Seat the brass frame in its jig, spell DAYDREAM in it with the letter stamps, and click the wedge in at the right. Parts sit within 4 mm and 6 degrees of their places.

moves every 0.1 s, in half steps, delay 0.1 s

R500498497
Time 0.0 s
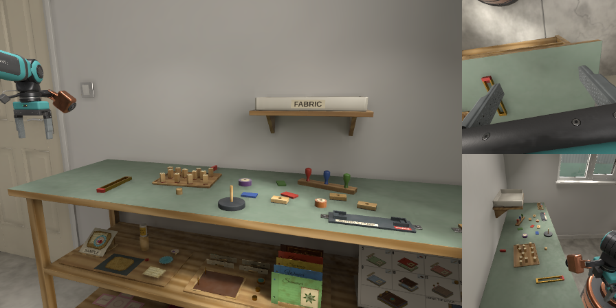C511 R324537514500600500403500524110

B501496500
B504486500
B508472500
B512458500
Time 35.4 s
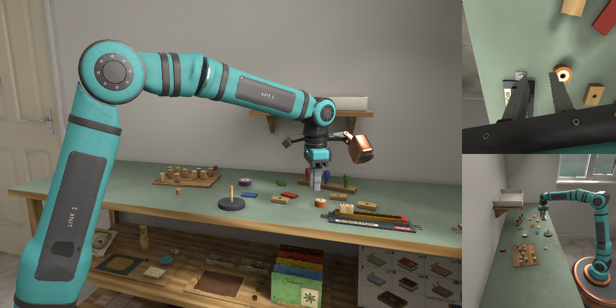C511 R563570465505600506500494600030

R352508601508444489500
R351506600507444487500
R352506601507444487500
R352508601506444486500
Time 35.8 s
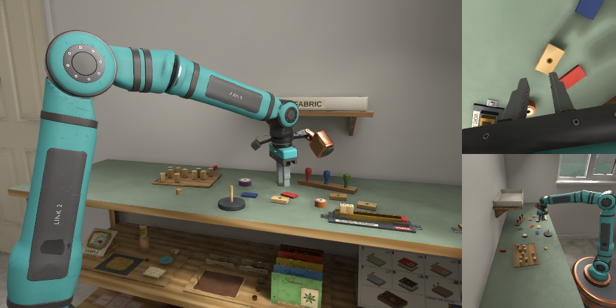C511 R541572480508599511471492595030

R354506603506442486500
R354506603504442484500
R355504604503438486500
R356502606500436486500
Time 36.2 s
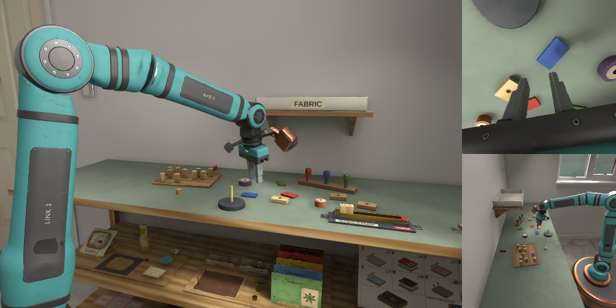C511 R520573496512598516444493583030

R358498610497432486500
R361496613494428486500
R364492615490422487500
R365488617486416489500
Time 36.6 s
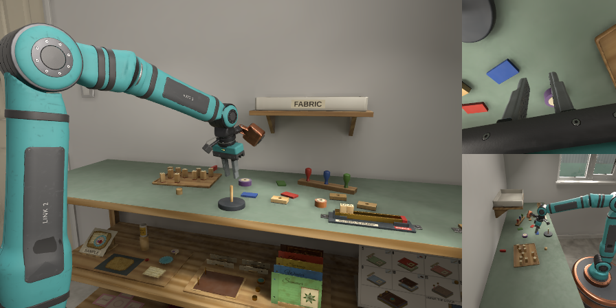C511 R499573512513597519419500559030

R369486621480412492500
R372484624477406494500
R375482627476402496500
R376480628475398500500
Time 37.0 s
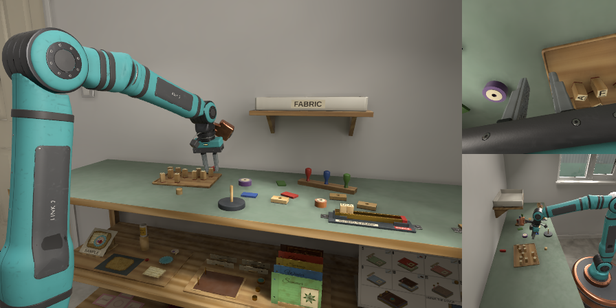C511 R480572529511598515402508519030

R376482628476394504500
R381488627476396507500
R396508614480406509500
R414528592483424509500
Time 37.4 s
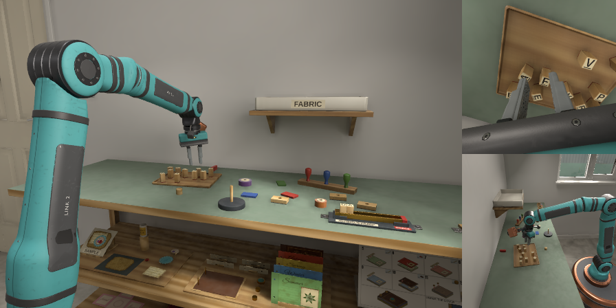C511 R463570548505600507406507466030

R444530560490448507500
R471522533494472506500
hold
R496500504
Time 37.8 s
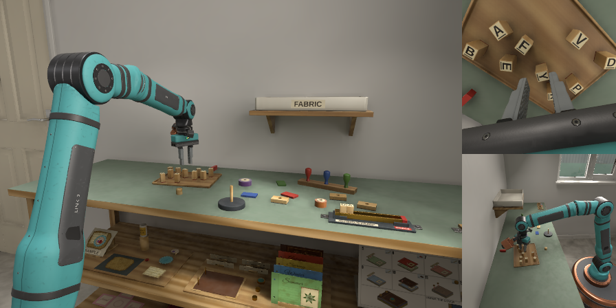C511 R452574560501600500422501437030

hold
R500498500500500500500
R499502499
R494518497
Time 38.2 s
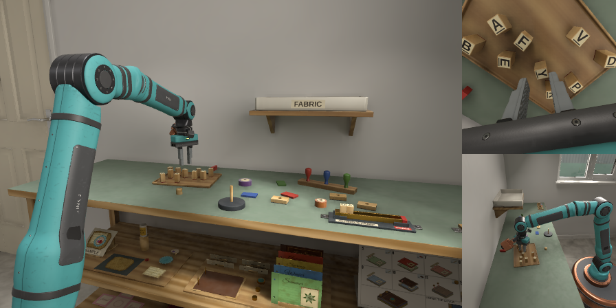C511 R452574561500600500423500436030

R491536497500498500500
R491548497
R494546497
R497534497
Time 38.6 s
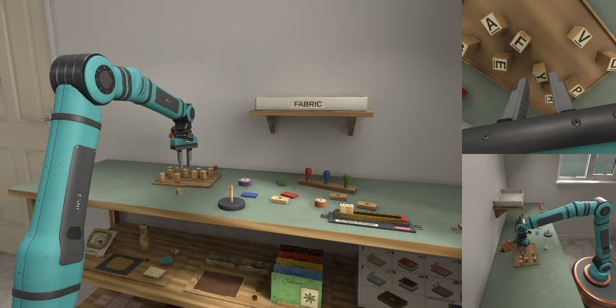C511 R451578561500600500424500435030

hold
R499506499
hold
hold
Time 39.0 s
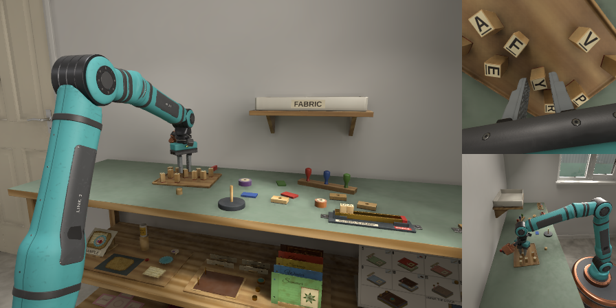C511 R451582560500600500424500435030

R499498499500500500470
hold
hold
hold
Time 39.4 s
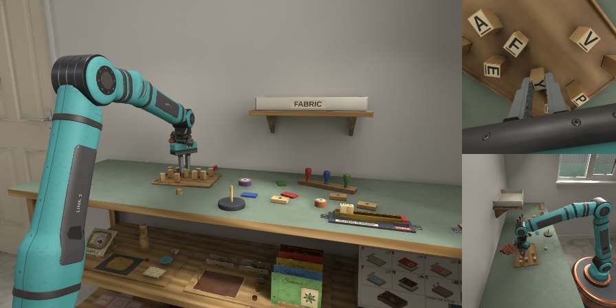C511 R450582560500600500424500435019

R501492499
R503462497
R508428491500504500500
R534408466497514500500
R563412436493526501500
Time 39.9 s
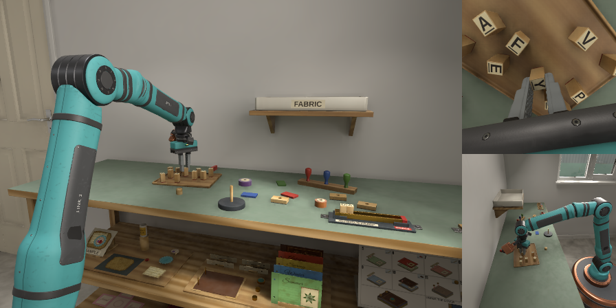C511 R451579560500600500424500435019

R594438405487538501500
R614468388486546500500
R625492379484552499500
R629506378484554499500
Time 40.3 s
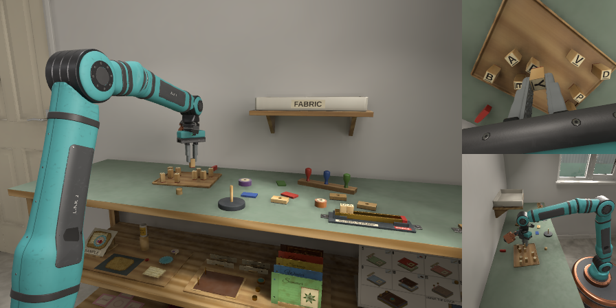C511 R462568550498600496415496448019

R631512376484556499500
R632514375484558496500
R634514376486560494500
R635512378487562493500
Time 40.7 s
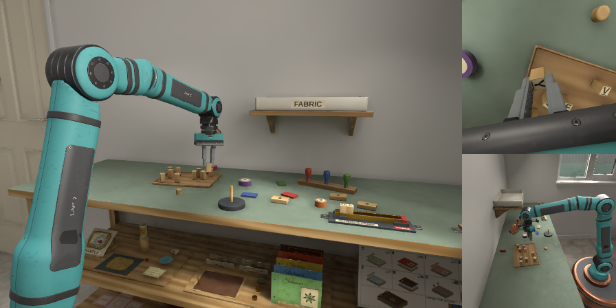C511 R481570532496599489404493474019

R635510380487562493500
R636508382489564492500
R639504385490566490500
R641502386491568489500
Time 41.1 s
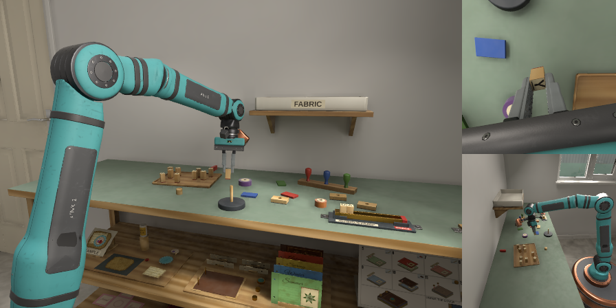C511 R501572514494599484400495506019

R642498387493570487500
R642496387494570486500
R642492390497572486500
R644490392498574484500
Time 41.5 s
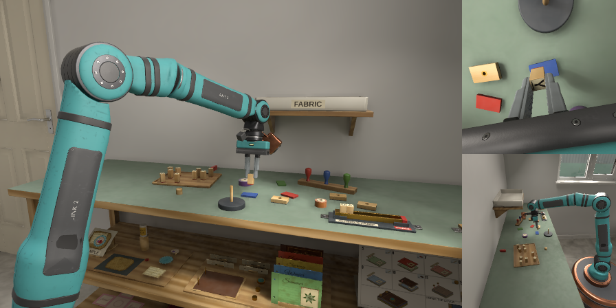C511 R522572498493598483409501541019

R645486393498576484500
R645484393501578484500
R646482394501578484500
R646480394504580484500
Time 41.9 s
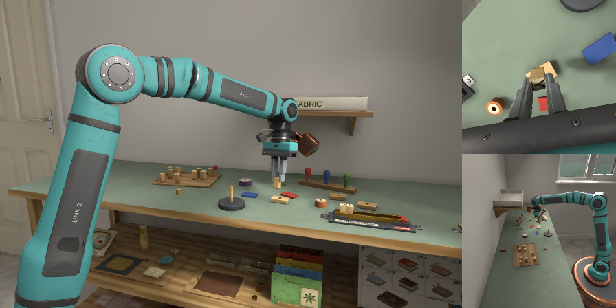C511 R543570482494599485431507572019

R646478397504582484500
R646478397507584484500
R646480397508584486500
R646482397510586487500
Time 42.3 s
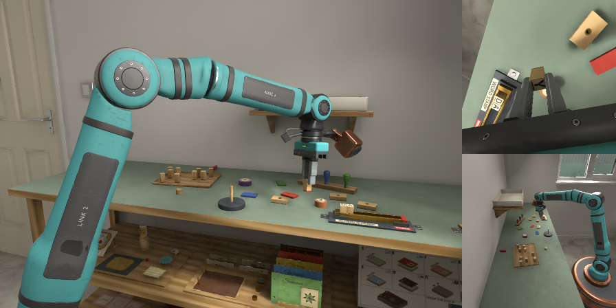C511 R564568467495599490466508594019

R646494397511588489500
R637510402513588490500
R597544424510572493500
R552568450507550496500
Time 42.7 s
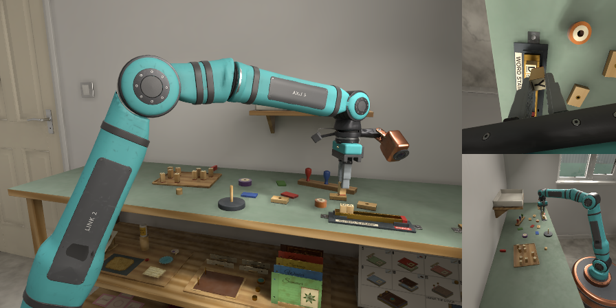C511 R586566452498600497511504599019

R515564476503528497500
hold
hold
R499504499
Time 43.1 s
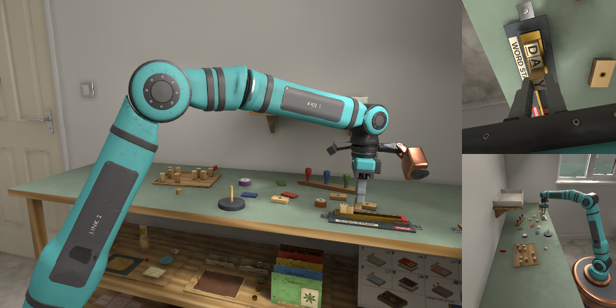C511 R592575446500600500532500595019

hold
hold
R497500500
R496504501
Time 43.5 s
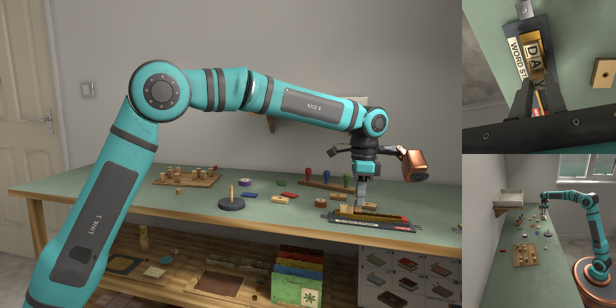C511 R592576446500600500533500594019

R494508500
R496512499
R496516499
R496518499
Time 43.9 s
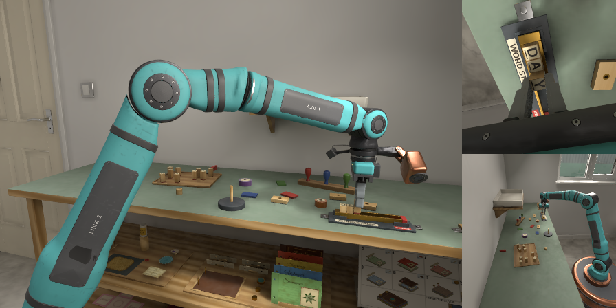C511 R592578446500600500533500595019

R497520500
R497518500
R497514500
hold
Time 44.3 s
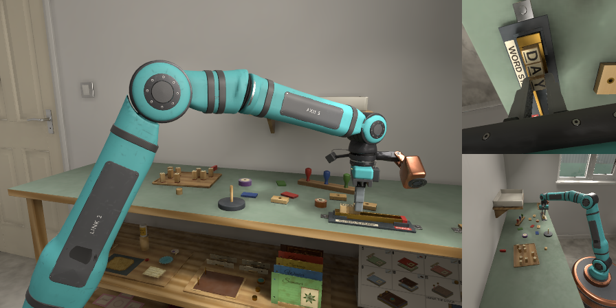C511 R592581446500600500533500595019

hold
hold
R499498499500500500511
hold
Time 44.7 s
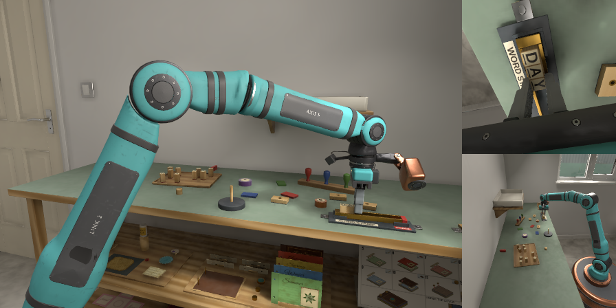C511 R592582446500600500533500595019

hold
hold
R496490499
R489464503501498499500
R475436511
